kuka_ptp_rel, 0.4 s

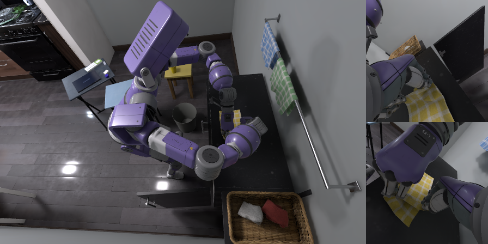R joints 118 34 -108 82 120 -50 -56, 538 -76 864, 0 -8 -100, 1 100 -8, 0, tips 16 41 124, 23 48 125, 4 45 125, -13 47 122. L joints 107 27 -97 101 94 -40 -23, 437 -80 864, -1 -9 -100, 1 100 -9, 0, tips 12 -43 125, 22 -46 124, 4 -51 126, -13 -47 122. Torso joints 405. Base. Camera 349 -537 1750, -14 52 -84, 99 3 -15

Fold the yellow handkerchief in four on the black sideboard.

R: PTP_REL {A1 -4.30, A2 2.44, A3 1.84, A4 -2.24, A5 2.03, A6 0.26, A7 -6.73}
L: PTP_REL {A1 0.11, A2 -5.60, A3 -3.36, A4 -4.44, A5 -2.32, A6 1.13, A7 2.70}
